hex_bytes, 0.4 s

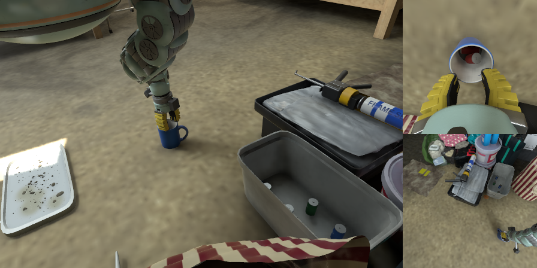R -160 544 766, 7 100 -3, 54 -1 84, 41. Camera 658, -5 62 78, 100 8 0

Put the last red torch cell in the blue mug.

7D37FE5718188627FE10C
